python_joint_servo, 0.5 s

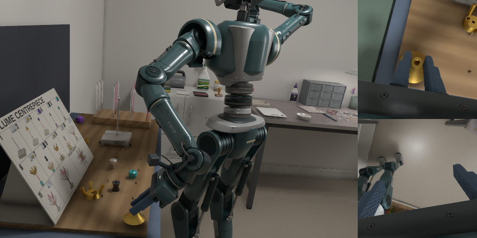R joints 17 124 -4 99 125 -98 5, 314 -475 502, 0 0 -100, 0 -100 0, 110. L joints -37 64 -116 64 134 91 44, -213 644 70, 45 54 -71, 77 -64 0, 21. Torso joints 488. Base. Camera -784 1070 548, 69 -66 -30, -66 -74 11
right.servo_j([0.299, 2.168, -0.071, 1.731, 2.184, -1.719, 0.095])
right.gripper.move(0.110)
left.servo_j([-0.647, 1.119, -2.031, 1.120, 2.337, 1.595, 0.765])
left.gripper.move(0.021)
torso.move(0.488)
base.move(0.000, 0.000, 0.000)

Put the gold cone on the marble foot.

right.servo_j([0.298, 2.168, -0.071, 1.731, 2.183, -1.719, 0.095])
left.servo_j([-0.659, 1.150, -2.032, 1.165, 2.322, 1.623, 0.765])
left.gripper.move(0.017)
